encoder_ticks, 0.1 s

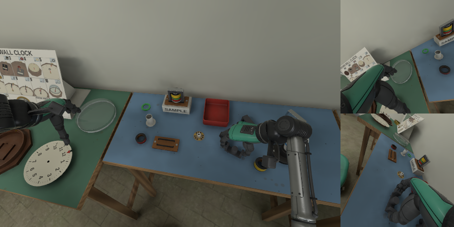R joints -3 50 31 97 85 -89 -61, 400 -466 28, 0 1 -100, 63 78 0, 55, tips 15 10 124, 23 80 125, 6 80 125, -10 40 61, -21 39 56. L joints 98 39 -79 122 58 -94 79, 470 51 191, 0 1 -100, -100 0 0, 96, tips 15 12 123, 21 -106 124, 4 -106 125, -13 -107 122, -28 -104 102. Torso joints 215. Base. Camera 136 -278 617, 61 3 -79, -8 -99 -10
2010,2613,2402,3146,3012,1037,1351,55,15,10,124,23,80,125,6,80,125,-10,40,61,-21,39,56,3159,2493,1153,3441,2708,978,2947,96,15,12,123,21,-106,124,4,-106,125,-13,-107,122,-28,-104,102,215,0,0,2048

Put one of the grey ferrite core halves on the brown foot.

2016,2621,2402,3174,3019,1026,1381,40,16,26,122,23,71,124,6,71,123,-10,40,58,-21,39,54,3159,2494,1153,3441,2708,979,2947,96,15,12,123,21,-106,124,4,-106,125,-13,-107,122,-28,-104,102,215,0,0,2048
